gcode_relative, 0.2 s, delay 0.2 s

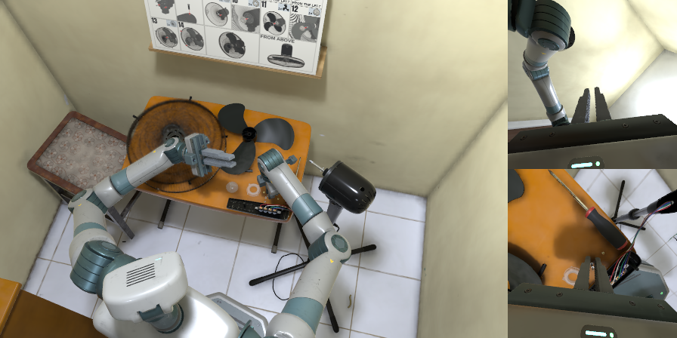R 620 53 674, -1 0 -100, -66 -75 0, 11. L 523 138 1033, 0 -86 50, 50 44 75, 12. Base. Camera 29 -257 2259, 37 23 -90, 48 -88 -3

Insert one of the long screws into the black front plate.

T1 G91 G1 X0.0 Y0.0 Z0.0 A0.0 B0.0 C0.0 S8.4
